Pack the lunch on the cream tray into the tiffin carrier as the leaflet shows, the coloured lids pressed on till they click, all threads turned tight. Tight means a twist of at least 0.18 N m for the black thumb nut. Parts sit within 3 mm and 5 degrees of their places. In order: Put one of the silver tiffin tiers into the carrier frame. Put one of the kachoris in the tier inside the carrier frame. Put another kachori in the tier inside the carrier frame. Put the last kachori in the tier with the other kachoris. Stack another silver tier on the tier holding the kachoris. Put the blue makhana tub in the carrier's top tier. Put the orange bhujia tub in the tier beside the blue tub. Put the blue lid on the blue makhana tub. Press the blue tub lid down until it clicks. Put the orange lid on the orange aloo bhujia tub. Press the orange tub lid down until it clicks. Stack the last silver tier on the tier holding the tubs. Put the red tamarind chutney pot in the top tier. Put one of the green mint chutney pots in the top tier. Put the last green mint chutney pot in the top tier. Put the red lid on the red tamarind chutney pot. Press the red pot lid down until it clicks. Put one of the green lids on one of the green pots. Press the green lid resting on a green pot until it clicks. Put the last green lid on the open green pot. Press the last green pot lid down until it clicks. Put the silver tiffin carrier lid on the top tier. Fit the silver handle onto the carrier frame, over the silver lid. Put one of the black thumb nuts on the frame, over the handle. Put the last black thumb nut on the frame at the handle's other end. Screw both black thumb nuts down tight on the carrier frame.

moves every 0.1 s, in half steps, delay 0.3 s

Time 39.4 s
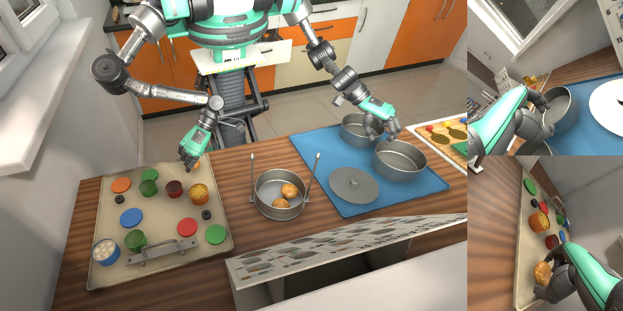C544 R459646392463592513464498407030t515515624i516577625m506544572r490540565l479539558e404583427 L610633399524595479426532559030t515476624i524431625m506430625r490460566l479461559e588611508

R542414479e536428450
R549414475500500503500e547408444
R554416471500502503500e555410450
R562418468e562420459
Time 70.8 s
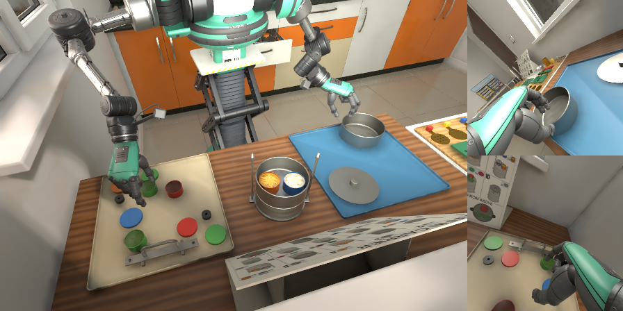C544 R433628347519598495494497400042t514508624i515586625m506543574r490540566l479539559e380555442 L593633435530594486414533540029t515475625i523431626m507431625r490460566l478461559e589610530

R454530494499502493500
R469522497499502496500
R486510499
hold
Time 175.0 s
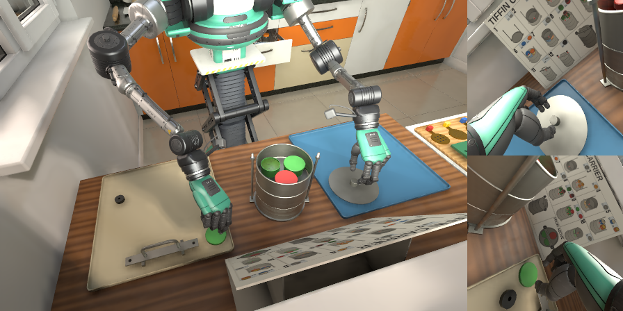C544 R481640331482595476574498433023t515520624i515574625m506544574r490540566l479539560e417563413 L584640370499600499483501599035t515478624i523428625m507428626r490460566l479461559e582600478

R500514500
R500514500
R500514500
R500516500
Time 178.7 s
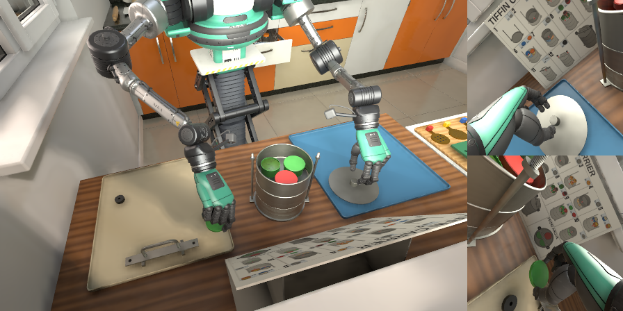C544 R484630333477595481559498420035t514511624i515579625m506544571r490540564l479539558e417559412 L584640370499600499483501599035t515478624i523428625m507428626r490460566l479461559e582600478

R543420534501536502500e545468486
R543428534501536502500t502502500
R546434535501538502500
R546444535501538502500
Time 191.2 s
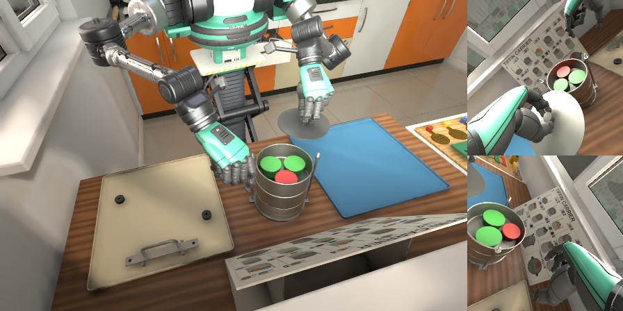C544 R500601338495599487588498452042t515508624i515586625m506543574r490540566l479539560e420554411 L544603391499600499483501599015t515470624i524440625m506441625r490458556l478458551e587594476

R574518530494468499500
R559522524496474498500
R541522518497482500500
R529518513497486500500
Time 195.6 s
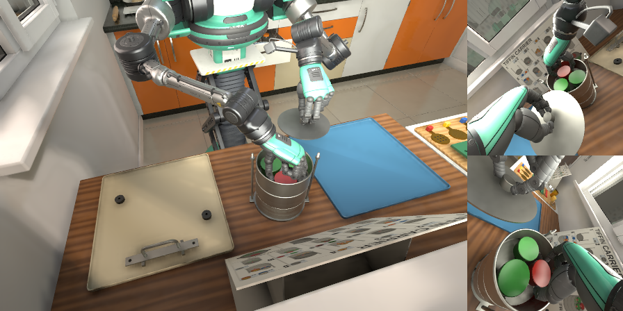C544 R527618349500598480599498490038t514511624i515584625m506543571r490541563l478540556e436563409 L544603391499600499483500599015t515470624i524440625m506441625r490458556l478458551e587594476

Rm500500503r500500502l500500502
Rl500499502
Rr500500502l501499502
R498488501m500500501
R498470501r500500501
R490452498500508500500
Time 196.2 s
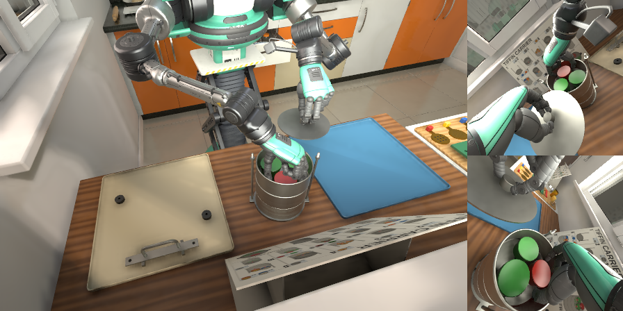C544 R527618349500598480599498490042t515507624i515586625m506543573r490541565l478539559e436563409 L544603391499600499483500599015t515470624i524440625m506441625r490458556l478458551e587594476

R477446491502522499500
R455452483504532499500
R436470475507536499500
R423488470507538499500e449482510
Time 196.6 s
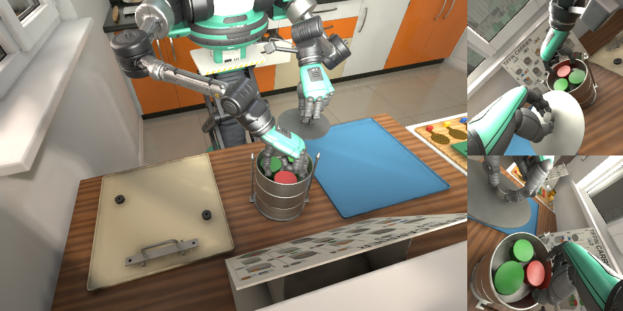C544 R524609348499598480598497483043t515507624i515586625m506543574r490540566l479539559e433559408 L544603391499600499483500599015t515470624i524440625m506441625r490458556l478458551e587594476

R415502466506538498500e450488512
R408512464506538498500e450496515
R406518463506538498500e451500516
R403526463506538498500e456506515
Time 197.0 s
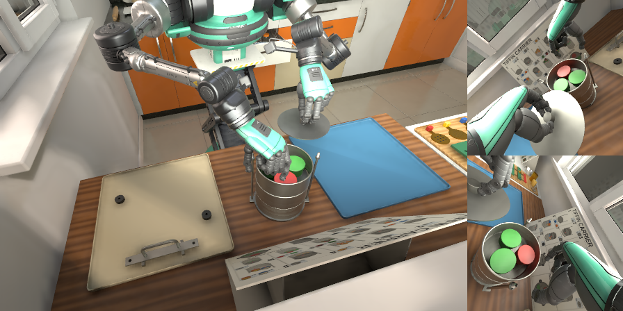C544 R509606342496599486590498457043t515507624i515586625m506543574r490540566l479539559e423556410 L544603391499600499483500599015t515470624i524440625m506441625r490458556l478458551e587594476

R403528460505538496500e460506517
R402534462505536496500
R403538463505536496500
R404542465505536496500
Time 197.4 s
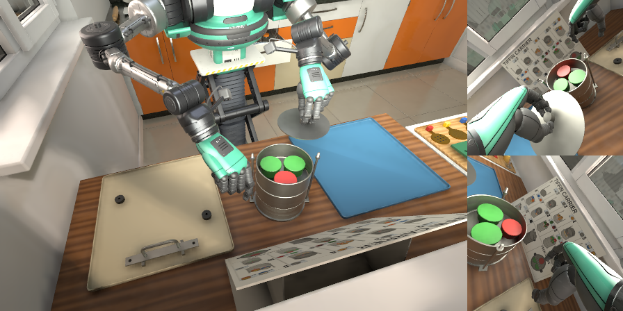C544 R489611334495600491574498433043t515507624i515586625m506543574r490540566l479539559e414557413 L544603391499600499483500599015t515470624i524440625m506441625r490458556l478458551e587594476

R406542463502536496500
R410546465502536496500 Lt502489497i499506498r500499500
R413548466502536496500e494510502
R422548471502532496500
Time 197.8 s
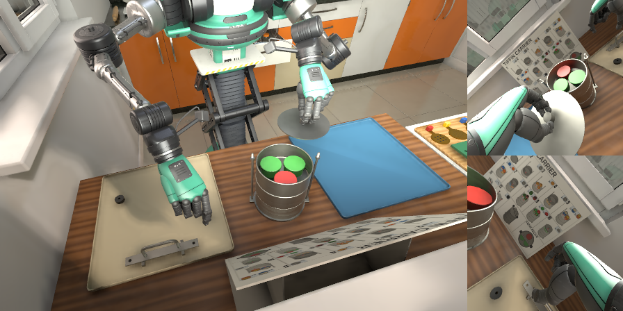C544 R468620326497600496554498416043t514507624i515586625m506543574r490540566l479539559e408559416 L544603391499600499483500599015t515470624i524440625m506441625r490458556l478458551e587594476

R436542475502526496500
R452534482502520499500
R470526488500516500500
R482516494499510498500
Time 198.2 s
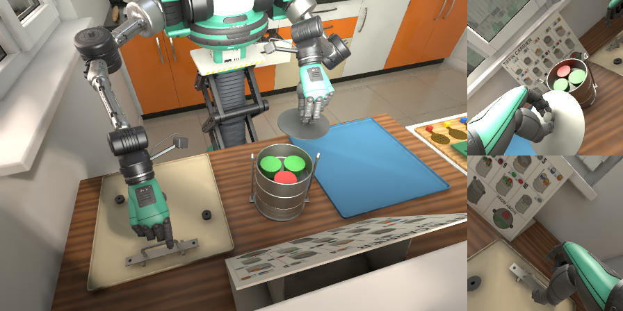C544 R452630320499600498533499406043t514507624i515586625m506543574r490540566l479539559e408562417 L544603391499600499483500599015t516470624i524440625m506441625r490457556l478458551e587594476

hold
hold
hold
hold
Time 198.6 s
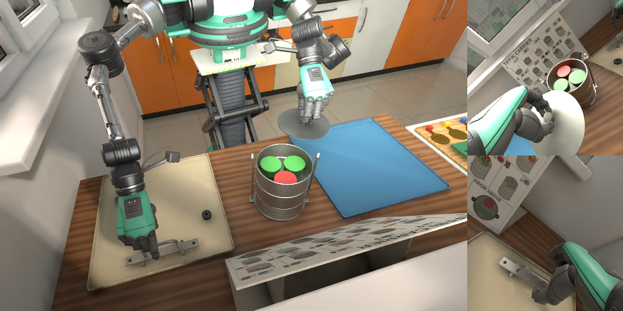C544 R447634318500600499526499403043t514507624i515586625m506543574r490540566l479539559e408564417 L544603391499600499483501599015t516470624i524440625m506441625r490457556l478458551e587594476

hold
R503498500 Lt500489497m500504499
hold
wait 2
Ri501501500m500500501
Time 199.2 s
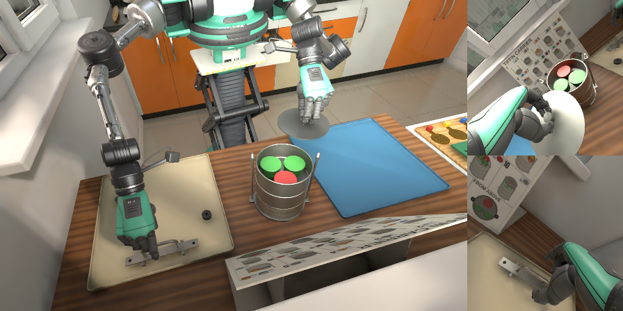C544 R447633318500600498526498403043t514507624i515586625m506543574r490540566l479539559e408564417 L544603391499600499483500599015t515470624i524440625m507441626r490457556l478458551e587594476

Rt500495501i502506501m499501512r499500504l500500502
Rt500489501i504512501m498512533r499501525l501498514
Rt501484499i505514500m498541547r497526551l499509538
Rt501486498i504513498m498555540r497553552l495541547
Ri503508498m499546519r498564531l491566529
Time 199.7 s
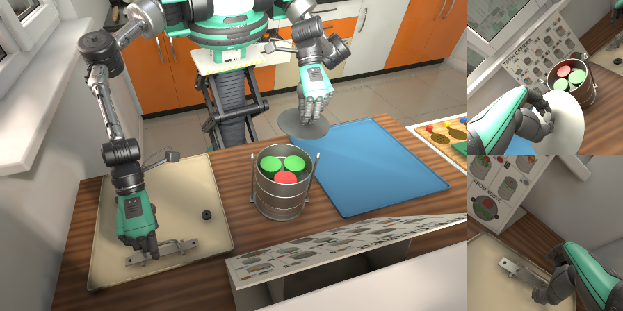C544 R447633318500600498526498403047t514505625i516590626m506543580r490540568l479539560e408564417 L544603391499600499483500599015t515470624i524440625m507441626r490457556l478458551e587594476

Rt500495499m500529503r500539508l491556507
Rm500513499r501519498l498530493
Rr500508498l501509495
Rt500506501i500495501m500492499r500499499l502490504 L496492495
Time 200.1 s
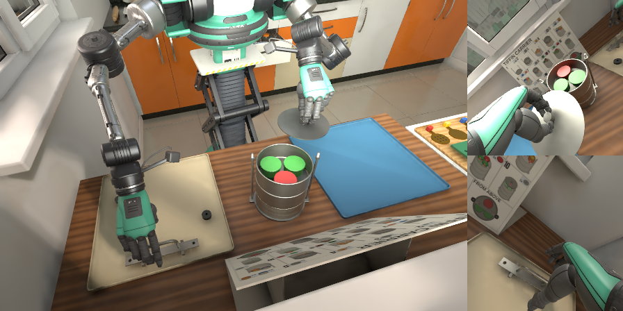C544 R447633318500600498526498403096t515489623i521605624m504596626r487594624l473586609e408564417 L544603391499600499483500599015t515470624i524440625m507441626r490457556l478458551e587594476

Rt500511501i500489501m500489500r500490499 L490480488502500499500
Rt500516501i500488501m500488500l500489504 L476472471500500497500
Rt500513500i500488500m500489500r500489500l500491501 L458470452
Rt500512500i500488500m500488500r500488500l499491500 L449478438499500496500e455462441
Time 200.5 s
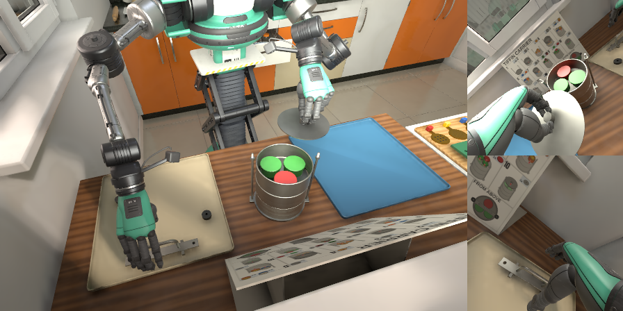C544 R448633318500600498526498403096t515491624i521603625m504601625r488603622l473595607e408564417 L544602390499600499483500599015t515470624i524440625m507441626r490457556l478458551e586593474

Rt500513500i500489500m500488500r500488500 L444490432e462450444
Rt500513500i500488500m500488500r500488500l499492499 L449506438499498498500e465458457
Rt500512500i500488500m500488500r500488500l500496500 L461520452499498498500
Rt500510500i500488500m500489500r500488500l500496500 L473526467
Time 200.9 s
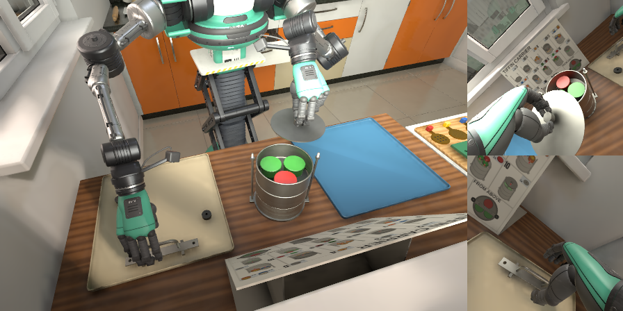C544 R447633318500600498526498403064t515507624i521587626m504586625r488587622l473580610e408564417 L535598380501600500483500599015t515470624i524440625m507441626r490457556l478458551e578585463

Rt500501500i500499500m500499500r500494500 L484524480
Rt500501500i500499500m500499500r500496500l500497500 L491516489
Rt500501500i500497500m500498500 L497508497
Ri500496500m500498500
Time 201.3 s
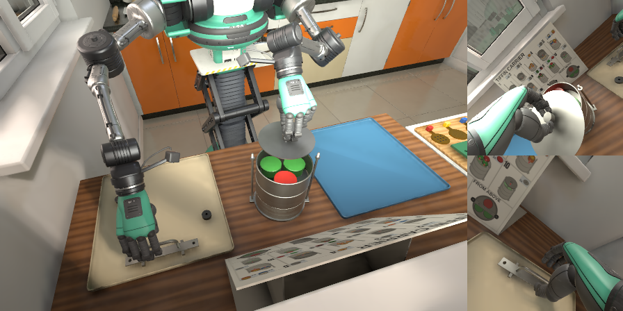C544 R447633318500600498526498403036t515521624i521572626m504572625r488572622l472575610e408564417 L528602370503600500482500598015t515470624i524440625m507441626r490457556l478458551e571583458

Rm500498500 Lt501489497m499505497
Ri500499500
R498506501501500502500t500503500i500498500m500499500 L499504493499500498500
R500518503501502502500t500502500 L498514478
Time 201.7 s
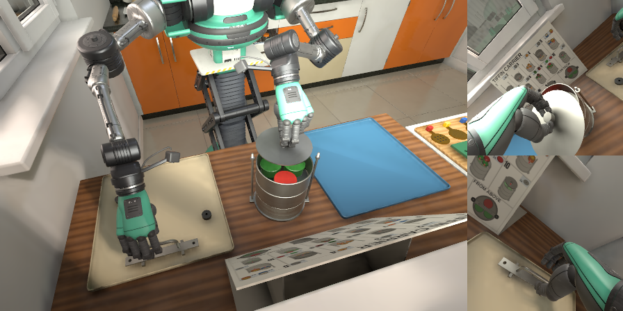C544 R448633318500600498526498403034t515522624i521570626m504571625r488570622l472572610e408564417 L527604369502600500482501598015t515470624i524440625m507441626r490457556l478458551e571583458

R500528503t500503500i500498500m500499500 L497518464499502498500
R498534501t500501500i500501500m500499500 L499514454
R500530500i500501500 L500510459499500498500
R500524500t500499500 L498512476
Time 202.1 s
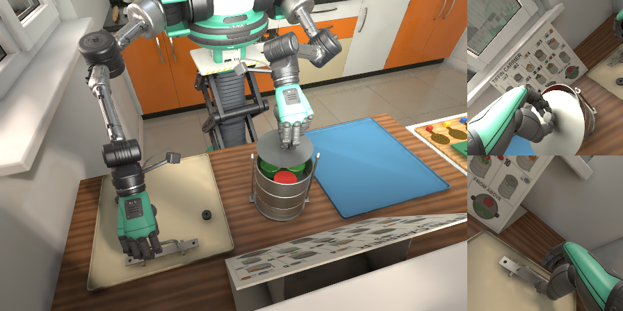C544 R448636318499600499525499403030t515524624i521569626m504570625r488570622l472572610e409565417 L527606366503600499482501598015t515470624i524440625m506441625r490457556l478458551e568582457

R498516501 L500510490
hold
R501500502
hold
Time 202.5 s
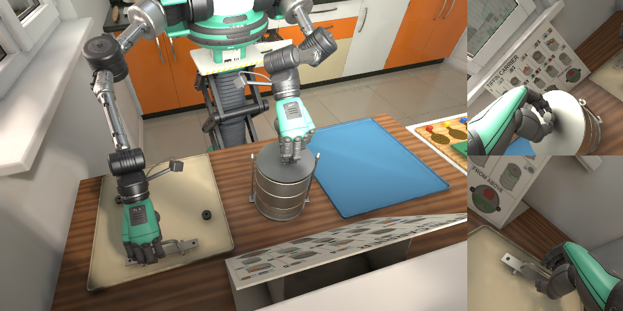C544 R447642318499600499525499403030t515525624i521569626m504569625r488570622l472572610e411568416 L527609359504600499483501598015t515470624i524440625m506441625r490457556l478458551e565580455

hold
L500496500
L498494501504500502500
L498498501
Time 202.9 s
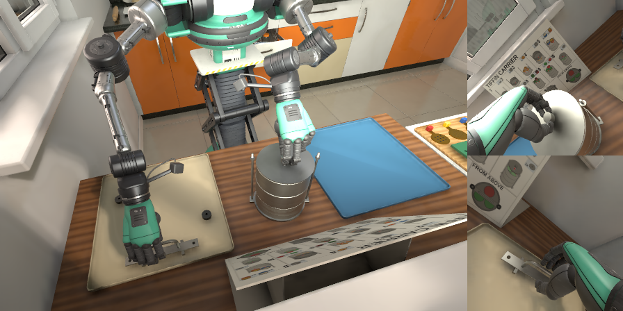C544 R447643318499600499525499403030t515524624i521569626m504569625r488570622l472572610e411568416 L527609359504600499483502598015t515470624i524440625m506441625r490457556l478458551e565581455

L497504500501500502500
L498506501
L500502500
hold
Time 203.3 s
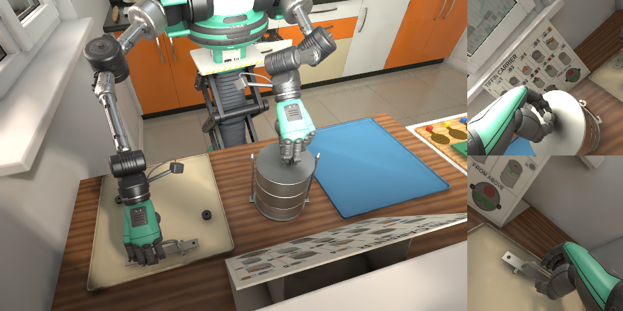C544 R447643318499600499525499403030t515524624i521569626m504569625r488570622l472572610e411568416 L527609359503600501483500598015t515470624i524440625m506441625r490457556l478458551e564580455

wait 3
Rt500505500i500494500m500495500r500495500l500495500 Lt500494499i499503500m500502500
Lt500501500i500501500m500501500
Rt500505500i500494500m500495500r500495500l500495500 Li500499500m500499500
Rt500505500i500494500m500495500r500495500l501494500 Lt500502500i500498500m500498500
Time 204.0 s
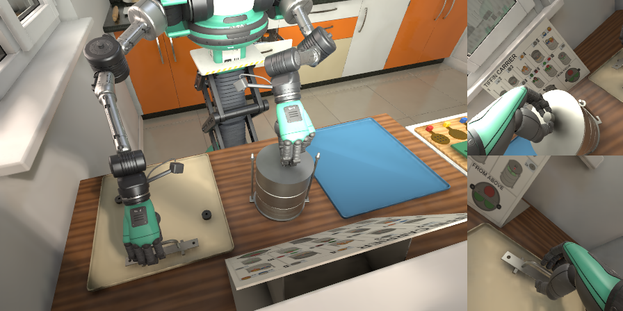C544 R447642318499600499525499403029t515525624i521568626m504569625r488569622l472572610e411568416 L527609359503600500483500598015t515470624i524440625m506441625r490457556l478458551e564580455

Ri500494500m500495500r500495500l501494500 Lt500501500i500497500m500497500
Rt499504500i500494500m500495500r500495500l500494500 Lt500502500i500497500m500497500
Rt499504500i500493500m500495500r500495500l500494500 Lt500507500i500492500m500490500r500502503l501502502
Rt500505500i500494500m500495500r500495500l500494500 Lt500506500r500503504l500501503
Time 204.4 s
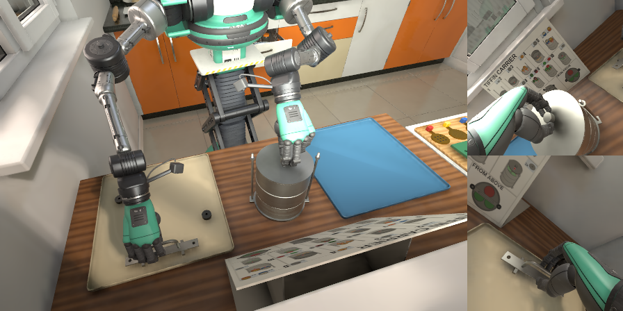C544 R447642318499600499525499403015t516531624i521560626m504562625r488562622l473564610e411568416 L527610359503600500483500598019t515472624i524438625m506439625r490457556l478458551e564580455

Rt500505500i500493500m500495500r500495500l500494500 Lt500503500i500494500r500502506l501502506
Rt500505500m500494500r500495500l500494500 Ll500501504
Rt500505500m500495500r500495500
Rt500505500r500496500 Lr500500502l500500502
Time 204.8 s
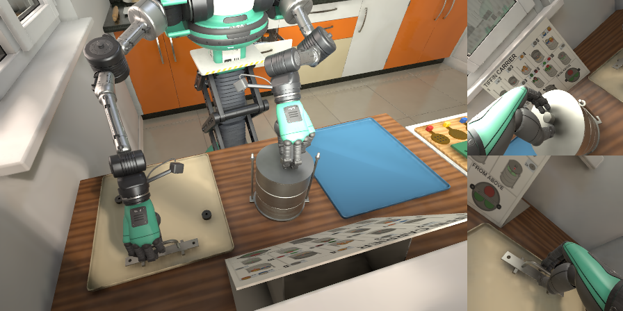C544 R447642318499600499525499403003t515536625i521553626m504556626r488556622l472557610e411568416 L527610359503600500483500598033t515478624i524430625m506430625r490460560l478459554e564580455

R500488500t500504499i500498499m500498499 L500488500r500500502
R503468500t501510496i499492497m500498498r500495500l500496499 L500466500r500500502
R512442506500502500500t502515494i499489496m500496498 L508440501500508500500r500500502l500500502
R527422514500506500500t502517493i499489496e478460505 L524420504500522500500r500500502
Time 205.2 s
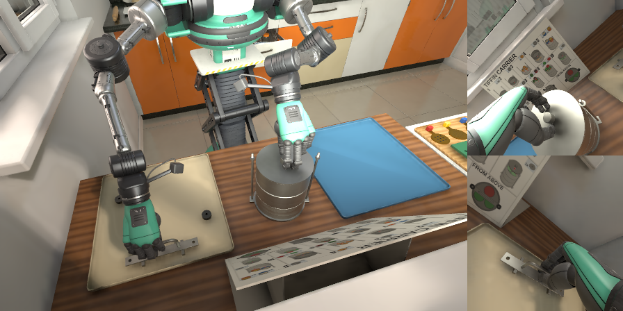C544 R447642318499600499525499403000t515540625i521551626m504551625r488551622l472553610e411567416 L527609359503600501483500598033t515477624i524429625m506429625r490460563l478460558e564580455

R549412525500506500500t502516494l501499500 L547414503498534501500
R567414531500506500500i498488495m501497499r500497498 L568422504500538503500l501501501
R577424538500506500500t502517494 L579436502501540502500
R581432539500508500500 L585446503501540502500
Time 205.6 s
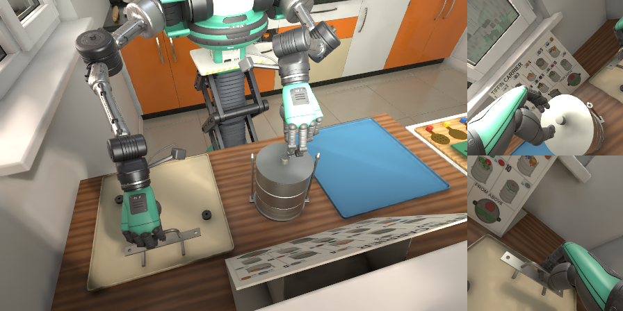C544 R453627321500600499522499403000t515541624i522550626m504549624r487548622l472549609e407561417 L531594359503600500497501600033t515477624i524429625m506429625r490460566l478460559e569575454

R585438541503508500500r501498499 L588460503501540502500
R589440543502506499500t502517493e526476484 L591470503500540503500
R591444545500506500500e530474483 L592484505500540503500
R591448545500506500500r500499500e540478480 L593494504500540500500
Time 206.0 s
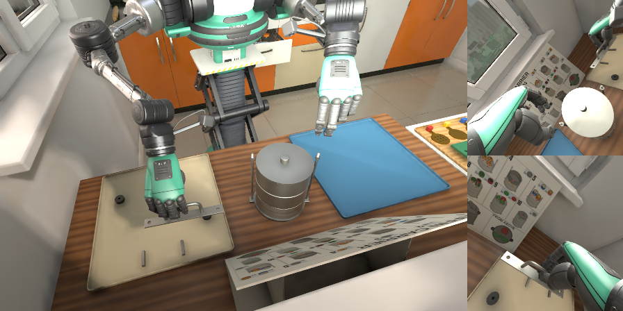C544 R470613329499600499517499401000t515541624i522550625m505548624r487547621l472549609e408556416 L549582360501600499526500597033t515477624i524429625m506429625r490460566l479461560e578569456

R594452545500508500500e548482479 L591510503500540500500
R594454545500508500500e555482479 L585520503500540500500
R595458547502506499500r501497499e556482480 L578536504500536500500
R596460548502506499500 L564540502500530500500
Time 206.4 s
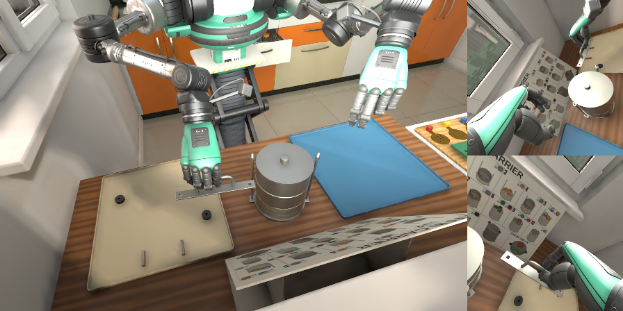C544 R489601339500600499512499401000t515542624i522550626m505548624r487548622l472549609e416551413 L568581360500600499552501585033t515477624i524429625m506429625r490460566l479461560e582563457

R596466548500508500500 L545542502500524500500
R596470548500508500500 L530532502500516500500
R588480544500508500500 L517522502500508500500
R574490537500508500500e569488496
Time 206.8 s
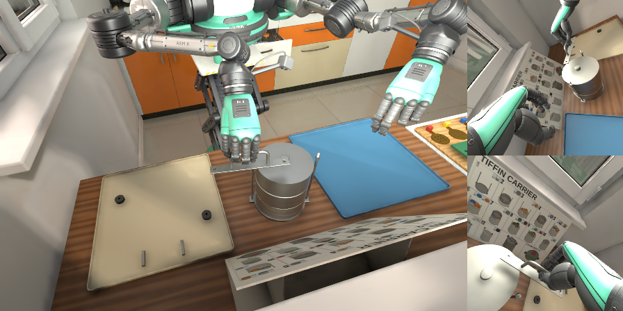C544 R509594349500600499506499400000t515542624i522550626m505548624r488547622l472549609e429548409 L582589361499600499570502571033t515477624i524429625m506429625r490460566l479461560e580556455

R556502527500506500500
R534512516500504500500
R515518509
hold
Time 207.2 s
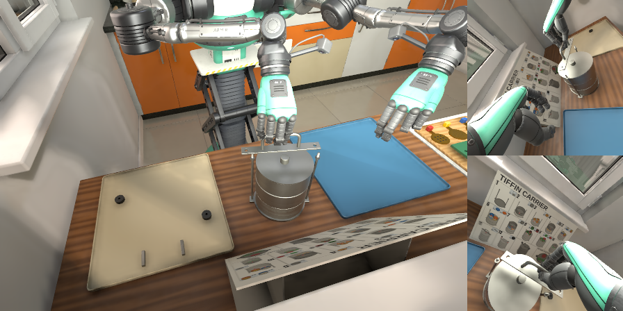C544 R526591357500600499501499400000t515542624i522550625m505548624r488547622l472549609e443546408 L584592361498600499573502569033t515477624i524429625m506429625r490460566l479461560e577551453

hold
hold
hold
R497512500501504502500
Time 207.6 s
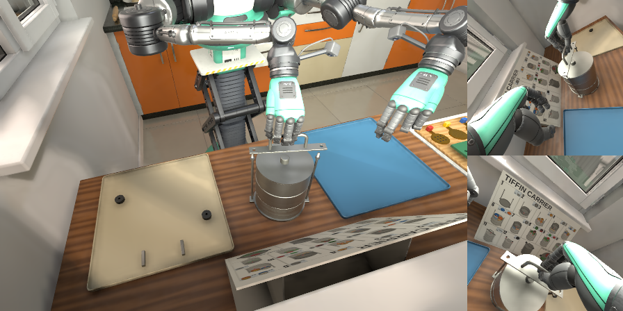C544 R527594358500600499500499400000t515542624i522550625m505548624r488547622l472549609e445547408 L584592361499600499573501569033t515477624i524429625m506429625r490460566l479461560e577551453

R494524499503506503500
R496530501
R498524501
R500514500t503517493
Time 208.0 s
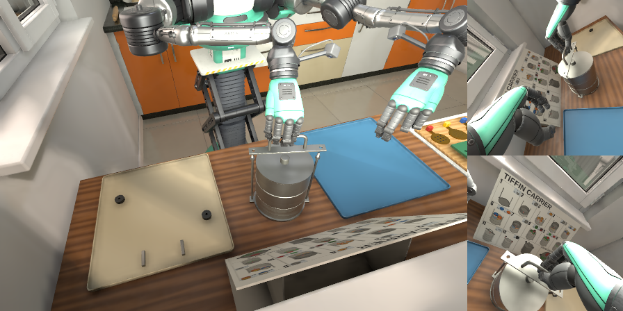C544 R527596358499600500498500400000t515542624i522550626m505548624r488547622l472549609e446548408 L584592361499600499573501569033t515477624i524429625m506429625r490460566l479461560e577551453

hold
hold
Ri497488495l501499500
Rt502513495i498491496m500498499r500498499
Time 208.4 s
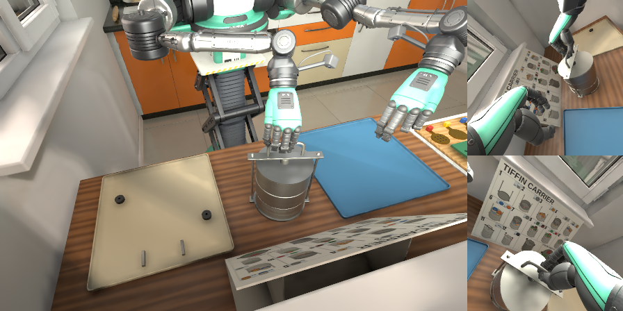C544 R527600358498600500497500400000t515542624i522550626m505548624r488547622l472549609e446550408 L584592361499600499573501569033t515477624i524429625m506429625r490460566l479461560e577551453

Rt501504499i500497499m500499500r500499500l501500500
Rt500499500i501500500m500501500r500501500l500501500
Rt500499500i501501500m500502500r500502500l499502500
Rt500498500i500501500m500503500r500502500l500501500
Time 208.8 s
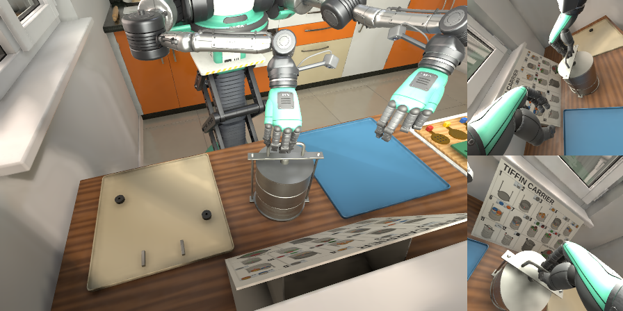C544 R527600358498600500497500400000t515541624i522550626m505548624r488547622l472548609e446550408 L584592361499600499573501569033t515477624i524429625m506429625r490460566l479461560e577551453

Rt500498500i500502500m500503500r500503500l500503500
Rt500494500i500507500m500507500r500507500l500507500
Rt500489500i500515501m500513501r500518501l500515500
Rt500485500i499518500m500517501r500518499l500519500
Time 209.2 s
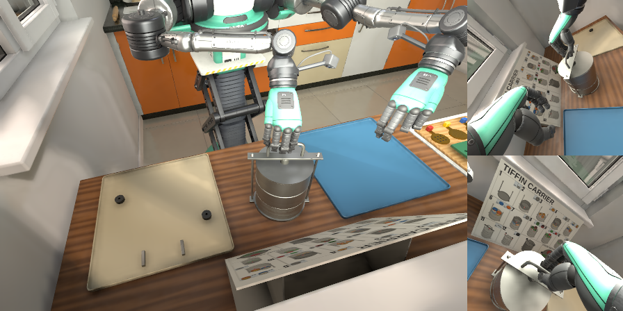C544 R527600358498600500497500400000t515539624i523552626m505551624r488550622l472550609e446550408 L584592361499600499573501569033t515477624i524429625m506429625r490460566l479461560e577551453

Ri499513500m500514501r500512499
Rt500494500i499506499r500507499l500510500
R500500503l501504500
hold
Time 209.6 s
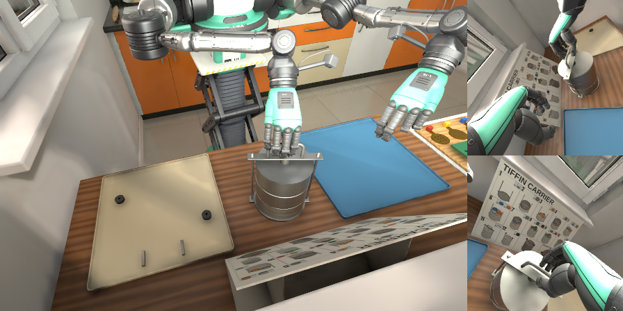C544 R527599358498600500497500400028t515525624i522569626m504567625r488568622l472569609e446550408 L584592361499600499573501569033t515477624i524429625m506429625r490460566l479461560e577551453

hold
R500496500
R500480500
R497460500
R486440496498496501500e486470501
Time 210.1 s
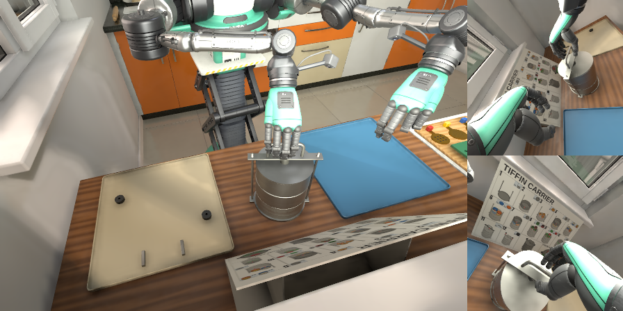C544 R527600358498600500497500400032t515523624i522570625m504570625r487571622l473573609e446550408 L584592361499600499573501569033t515477624i524429625m506429625r490460566l479461560e577551453

R469434494500490500500e466468502
R440464487500482500500e431484504
R417506480500476500500
R406544476500474500500
